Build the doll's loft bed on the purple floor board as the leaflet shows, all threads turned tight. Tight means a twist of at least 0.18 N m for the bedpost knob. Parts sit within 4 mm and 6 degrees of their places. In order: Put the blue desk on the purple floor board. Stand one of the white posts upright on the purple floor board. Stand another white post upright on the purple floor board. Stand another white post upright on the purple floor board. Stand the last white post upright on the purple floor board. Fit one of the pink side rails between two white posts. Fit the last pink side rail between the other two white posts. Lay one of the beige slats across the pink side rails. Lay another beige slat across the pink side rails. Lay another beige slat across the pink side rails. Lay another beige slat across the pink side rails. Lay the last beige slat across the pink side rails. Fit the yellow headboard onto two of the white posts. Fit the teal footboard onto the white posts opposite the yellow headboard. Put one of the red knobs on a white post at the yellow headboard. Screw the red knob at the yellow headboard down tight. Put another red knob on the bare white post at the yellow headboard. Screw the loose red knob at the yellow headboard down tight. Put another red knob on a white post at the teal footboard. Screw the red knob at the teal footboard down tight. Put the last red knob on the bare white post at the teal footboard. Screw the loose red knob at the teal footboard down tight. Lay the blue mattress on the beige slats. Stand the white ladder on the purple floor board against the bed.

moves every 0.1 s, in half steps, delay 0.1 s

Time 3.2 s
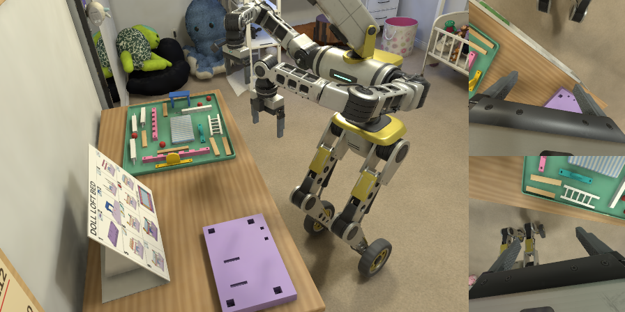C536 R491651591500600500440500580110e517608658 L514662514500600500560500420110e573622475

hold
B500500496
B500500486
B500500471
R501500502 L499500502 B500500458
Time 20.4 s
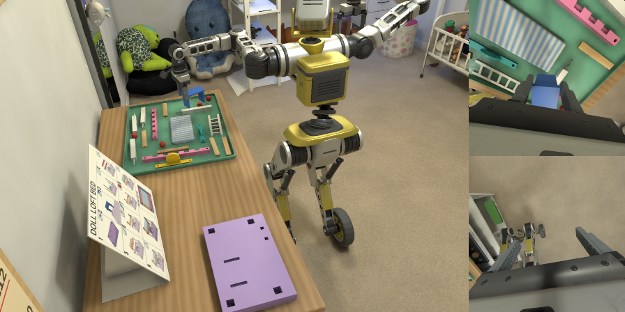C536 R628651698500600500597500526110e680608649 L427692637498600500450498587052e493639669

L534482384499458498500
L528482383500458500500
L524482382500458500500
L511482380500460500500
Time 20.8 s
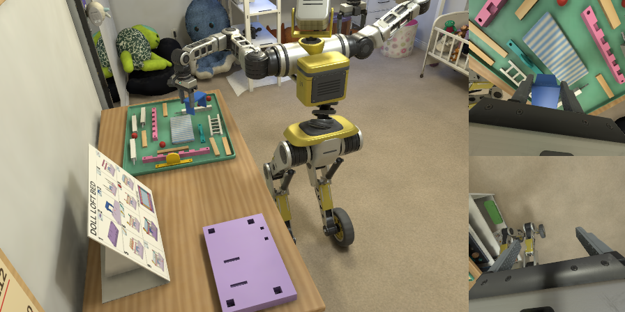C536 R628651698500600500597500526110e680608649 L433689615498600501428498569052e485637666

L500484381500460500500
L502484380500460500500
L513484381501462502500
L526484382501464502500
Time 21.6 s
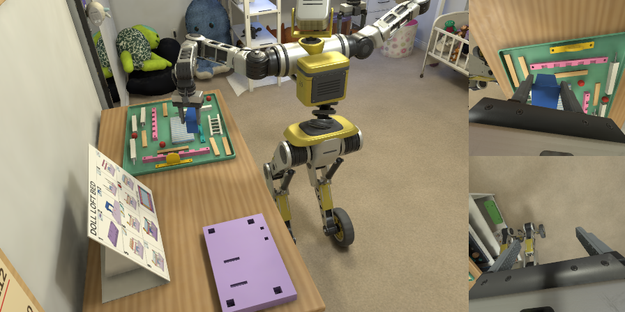C536 R628651698500600500597500526110e680608649 L444681561496600501401496514052e448630635

L568482405500460500500
L558484412502464501500
L541488421502468501500
L527490436500476500500
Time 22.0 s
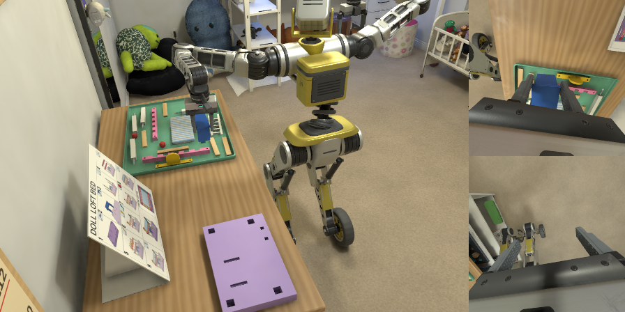C536 R628651698500600500597500526110e680608649 L458678540495600501401496485052e438630611

L517492451500482500500
L509496474
hold
L500500500
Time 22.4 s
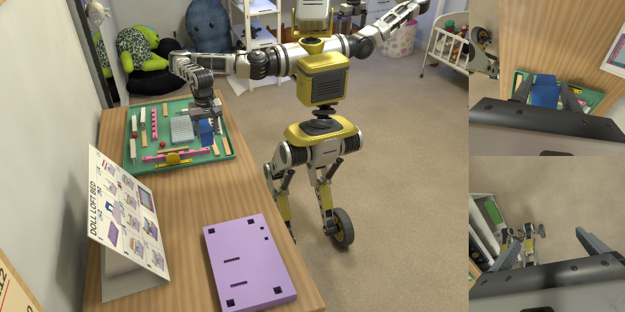C536 R628651698500600500597500526110e680608649 L461676532495600501404496474052e436632597

hold
B499500500
B493500498
B482500494
B469500490
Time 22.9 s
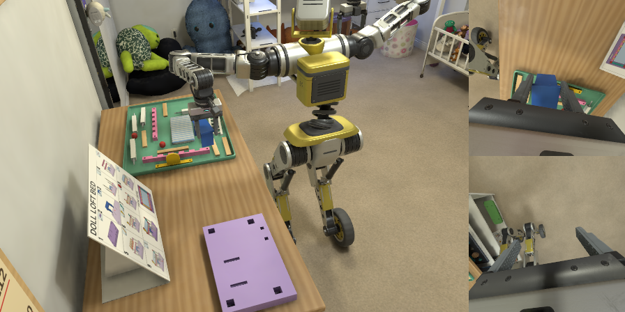C536 R628651697500600500597500526110e680608648 L461676532495600501403496474052e436632596

B457501487
B448501484
L499500498 B442501482
B439501481
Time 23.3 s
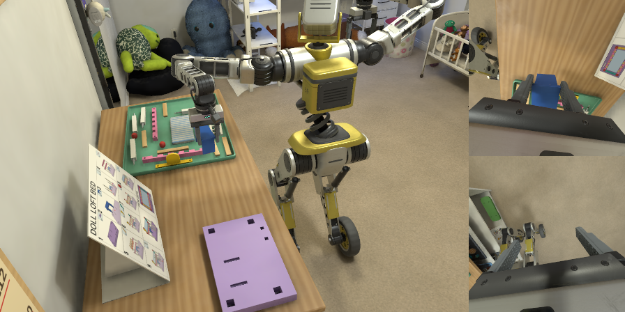C536 R636651677500600500598500522110e686608626 L463676518495600501403496478052e441632585

B438501480
B441501481
B447501483
B456501486
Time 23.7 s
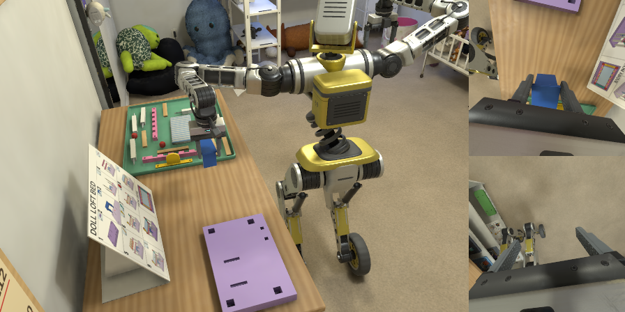C536 R646651650500600500599500517110e694608593 L464676500495600501402496483052e446632566

B467500489
B478500493
B490500497
B493500501
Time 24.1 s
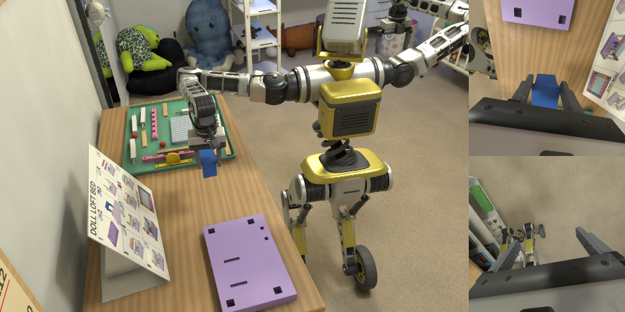C536 R653651628500600500599500513110e698608573 L465676486495600502401496487052e449632555

B485500505
B470500508
B457500510
B448499512
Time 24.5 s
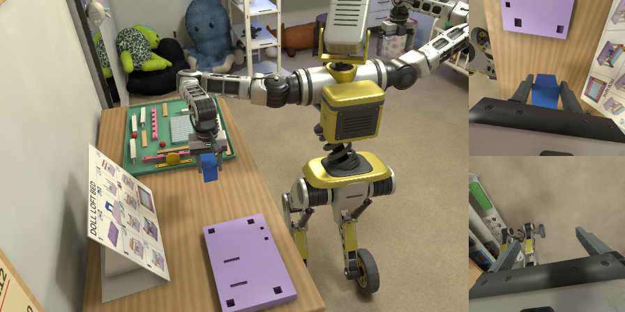C536 R652651623500600500599500514110e698608568 L466676478495600501401496486052e450632546

B442499513
B439499514
B438499515
B441499515
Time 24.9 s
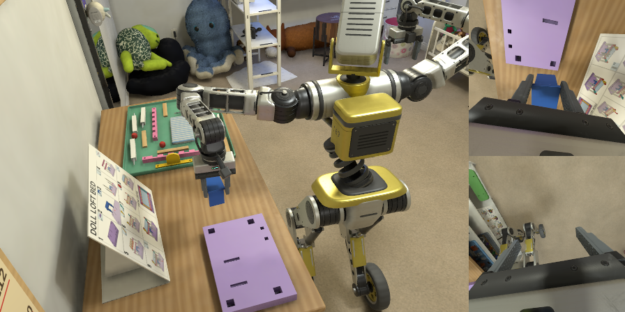C536 R653651604500600500598500517110e701608548 L472676453495600501402496483052e453632517

B447500513
B455500511
B465500508
B477499506
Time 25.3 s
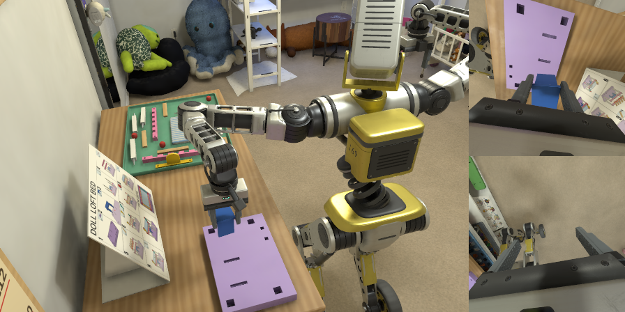C536 R654651580500600500598500522110e704608529 L480676421495600501402496478052e458632488

B489500503
hold
hold
hold
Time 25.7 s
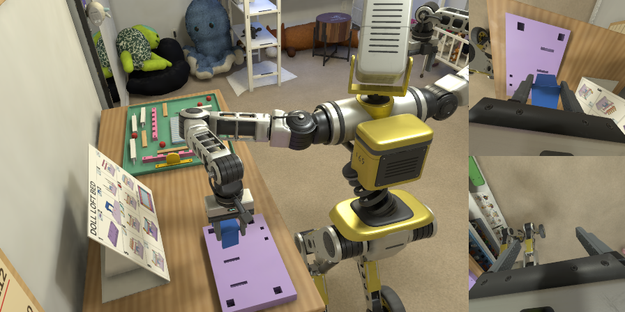C536 R654651574500600500597500523110e705608524 L482676413495600501403496477052e459632480

hold
hold
hold
R500502500 L500502500
R500514500e500514500 L500512500e500514500
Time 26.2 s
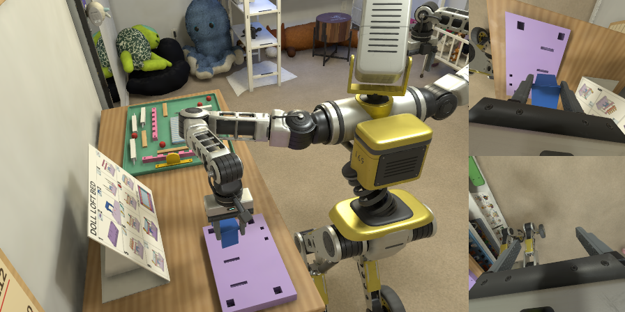C536 R654651575500600500597500523110e704608524 L482676414495600501403496477052e459632480

R500530500e500530500 L500530500e500530500
R500544500e500542500 L500542500e500540500
R500552500e502548501 L500550500e501542502
R500550500e502546501 L500550500e501542502
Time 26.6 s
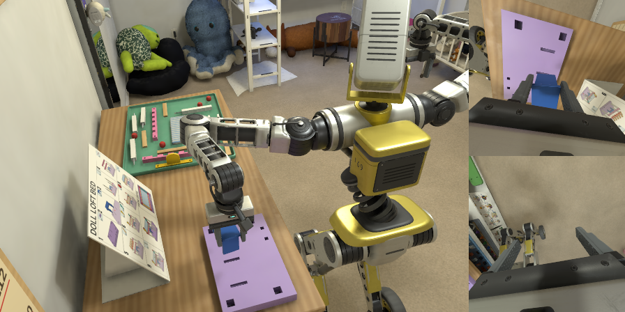C536 R654659574500600500597500523110e705613524 L482684414495600501403496477052e459637480

R500542500e500540500 L500542500e501540502
R500540500e500540500 L500540500e500540500
R500536500e500538500 L500536500e500542500
R500526500e498532499 L500526500e499540498
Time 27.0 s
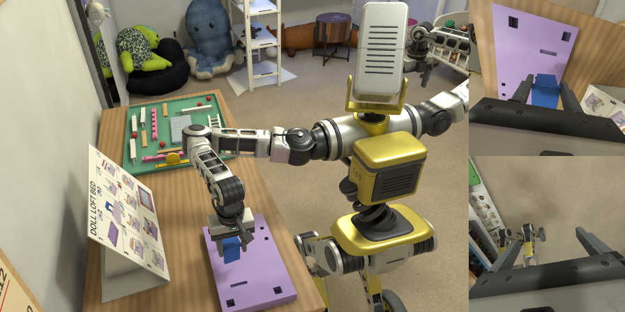C536 R654668574500600500597500523110e705623524 L482693414495600501403496477052e459646480

Re498518499 Le499524498
hold
hold
hold
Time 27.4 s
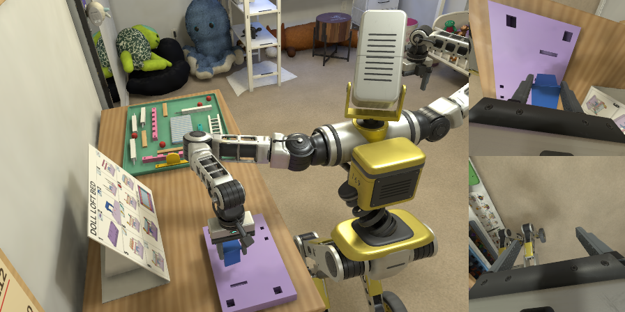C536 R654671574500600500597500523110e704628524 L482696414495600501403496477052e459652480

hold
L501510504
L500518506
L499516504
L499508502
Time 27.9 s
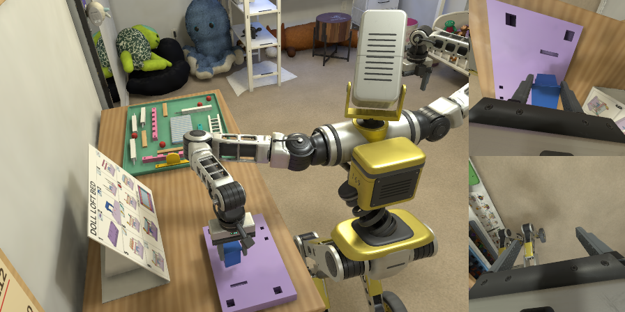C536 R654671574500600500597500523110e705628524 L482698414495600501403496477052e459651481

hold
hold
hold
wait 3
L504500486500504500500
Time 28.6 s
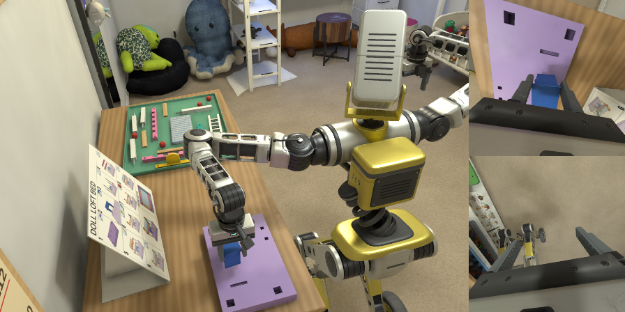C536 R654671574500600500597500523110e705628524 L482699415495600501403496477052e459651482

L508500471500508500500
L511502459500512500500
L514502454498514501500
L511500459498512501500
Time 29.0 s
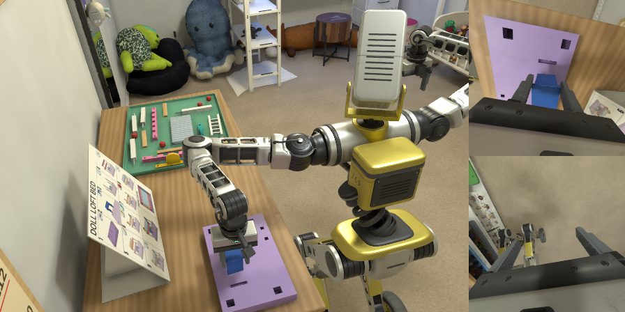C536 R654671574500600500597500523110e705628524 L484699408496600501401496484052e459653475

L506498471498510501500
L503500482
L502500491500502500500
L501500496
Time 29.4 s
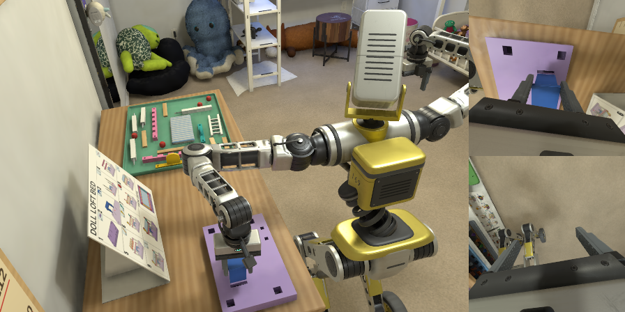C536 R654671574500600500597500523110e705628524 L485699402495600500401495490052e459655468

hold
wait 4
L501498502
hold
hold
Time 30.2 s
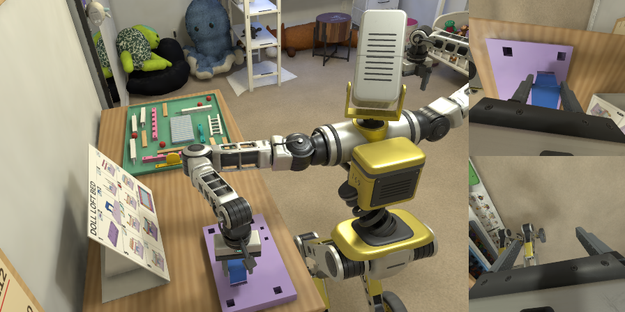C536 R654671574500600500597500523110e705628524 L485699402495600501401496490052e459655467

hold
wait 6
L498512501
L498522501500502500500
L498520501
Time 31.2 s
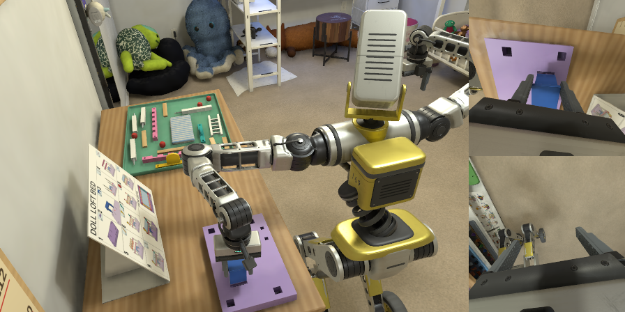C536 R654671574500600500597500523110e705628524 L485701402495600500401495490052e459655467

L500512500
L504506499
L504504499
L501504498499500498500
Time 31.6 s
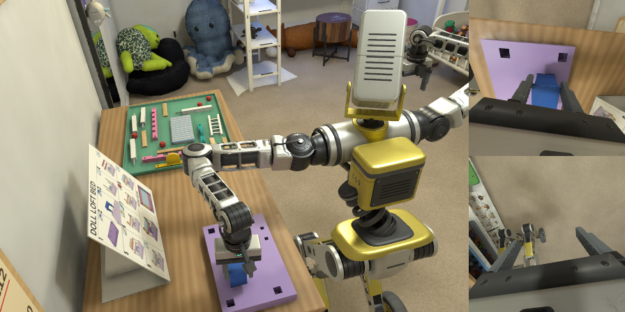C536 R654671574500600500597500523110e705628524 L485703402495600500400496491052e459655468

L498504499498500494500
L496504501498500494500
L496504501498500494500
hold
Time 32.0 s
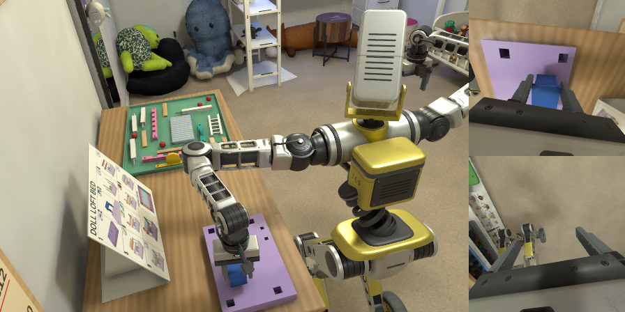C536 R654671574500600500597500523110e705628524 L485704402499600500400499491052e459654469

hold
L500500500
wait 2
L500502500
L500504500
hold
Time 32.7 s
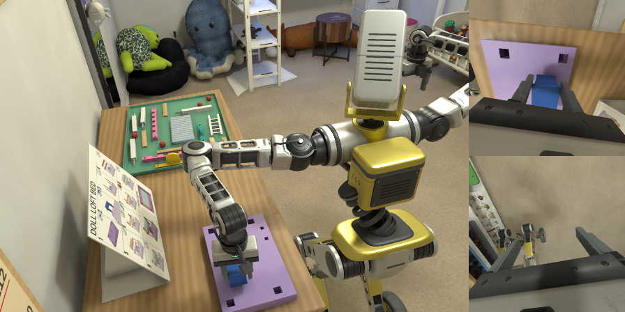C536 R654671574500600500597500523110e705628524 L484705402500600499400500491052e459654470

hold
hold
L500502500500500500514
hold
hold
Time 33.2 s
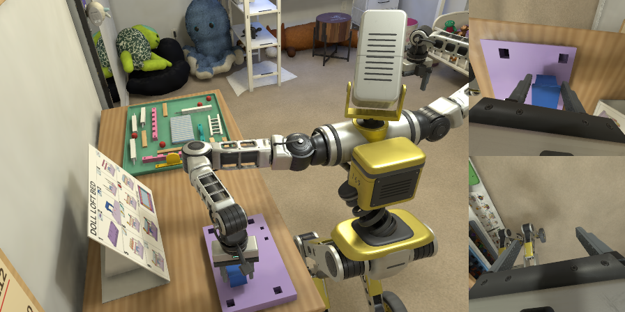C536 R654671574500600500597500523110e705628524 L484705402500600500400500491066e459654469

hold
L500492500
L500478500
L500464500
